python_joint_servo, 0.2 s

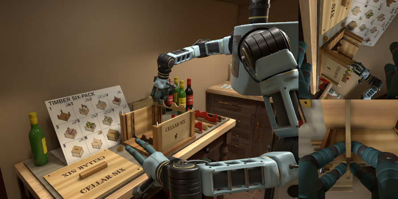R joints 80 56 -92 116 66 -83 1, 467 -225 203, 22 -11 -97, 49 87 1, 0, tips 18 -8 130, 19 8 131, -19 8 131, -19 -8 131. L joints -24 19 35 104 -81 79 -60, 391 332 171, 61 -73 -32, 49 3 87, 112, tips 19 66 131, 19 -66 131, -19 -66 131, -19 66 131. Torso joints 863. Base. Camera 222 889 533, 25 -93 -27, -97 -25 -3
right.servo_j([1.399, 0.978, -1.612, 2.017, 1.155, -1.441, 0.025])
right.gripper.move(0.000)
right.move_thumb(0.018, -0.008, 0.130)
right.move_index(0.019, 0.008, 0.131)
right.move_middle(-0.019, 0.008, 0.131)
right.move_ring(-0.019, -0.008, 0.131)
left.servo_j([-0.412, 0.335, 0.617, 1.807, -1.412, 1.376, -1.044])
left.gripper.move(0.112)
left.move_thumb(0.019, 0.066, 0.131)
left.move_index(0.019, -0.066, 0.131)
left.move_middle(-0.019, -0.066, 0.131)
left.move_ring(-0.019, 0.066, 0.131)
torso.move(0.863)
base.move(0.000, 0.000, 0.000)

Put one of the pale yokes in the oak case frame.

right.servo_j([1.385, 0.982, -1.618, 2.017, 1.136, -1.419, 0.030])
right.move_thumb(0.018, 0.008, 0.122)
right.move_index(0.019, -0.018, 0.115)
right.move_middle(-0.019, -0.021, 0.112)
right.move_ring(-0.019, 0.020, 0.113)
